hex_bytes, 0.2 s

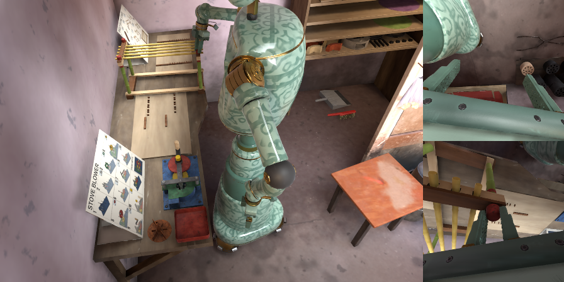R -116 921 1565, -22 96 -15, 56 0 -83, 23. L 116 1224 694, -5 100 5, -20 4 -98, 110. Base. Camera 2020, -3 73 68, 100 4 0

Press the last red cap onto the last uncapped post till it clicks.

8057FF810800800800FFE800800800800800800000800800800
